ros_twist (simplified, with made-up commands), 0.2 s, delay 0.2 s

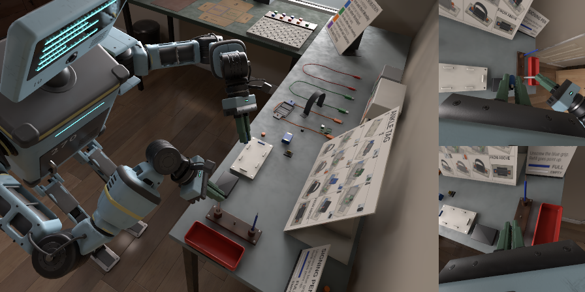R 603 62 121, 59 32 -74, 48 -88 0, 4. L 583 232 194, 50 -43 -75, -15 -90 41, 13. Camera 798 -313 806, -32 58 -75, 85 53 5

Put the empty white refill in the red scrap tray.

right_twist: {linear: {x: 0.001, y: 0.000, z: 0.167}, angular: {x: 0.00, y: 0.00, z: 0.00}}
right_gripper: {position: 0.000}
left_twist: {linear: {x: 0.000, y: 0.000, z: 0.000}, angular: {x: 0.00, y: 0.00, z: 0.00}}
left_gripper: {position: 0.008}
